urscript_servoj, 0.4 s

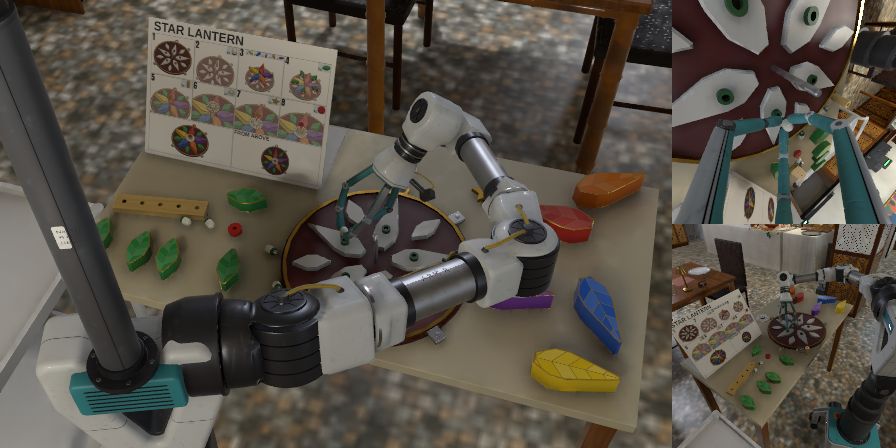R joints 69 71 -76 81 -59 87 76, 477 -318 54, -21 58 -79, -24 75 62, 12, tips 0 -10 199, 12 6 199, -12 6 199. Torso joints 293. Base. Camera -511 -263 1304, 63 -2 -78, -8 -100 -4
servoj([1.2055, 1.2478, -1.3207, 1.4093, -1.0349, 1.5255, 1.3276])
rq_move(238)
set_thumb([0.000, -0.010, 0.199])
set_index([0.012, 0.006, 0.199])
set_middle([-0.012, 0.006, 0.199])
set_torso([0.293])
set_base([0.000, 0.000, 0.0000])

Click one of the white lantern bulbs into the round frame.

servoj([1.1949, 1.2520, -1.3228, 1.4154, -1.0494, 1.5011, 1.3170])
rq_move(255)
set_thumb([0.000, -0.008, 0.198])
set_index([0.003, 0.005, 0.196])
set_middle([-0.002, 0.005, 0.196])
